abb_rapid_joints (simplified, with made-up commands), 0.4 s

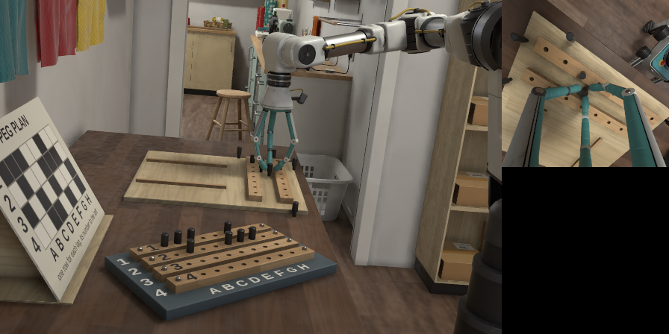R joints 68 86 -78 120 82 -80 -63, 436 -470 42, 0 1 -100, -13 99 1, 20, tips 0 -16 199, 14 8 200, -14 8 200. Torso joints 333. Base. Camera 471 1026 453, 1 -96 -27, -100 -3 9
MoveAbsJ [68.2,85.8,-78.1,119.9,82.1,-80.0,-62.8], v10, fine, tool0;
g_MoveTo 19.7;
Set_thumb [0.0,-16.2,199.3];
Set_index [14.1,8.2,199.5];
Set_middle [-14.2,8.2,199.5];
Set_torso [332.9];
Set_base [0.0,0.0,0.0];

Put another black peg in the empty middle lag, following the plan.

MoveAbsJ [68.3,85.7,-78.0,119.8,82.2,-80.1,-62.8], v10, fine, tool0;
g_MoveTo 0.0;
Set_thumb [0.0,-7.3,199.3];
Set_index [6.1,4.0,199.6];
Set_middle [-6.3,4.1,199.6];
Set_base [0.0,0.1,0.0];
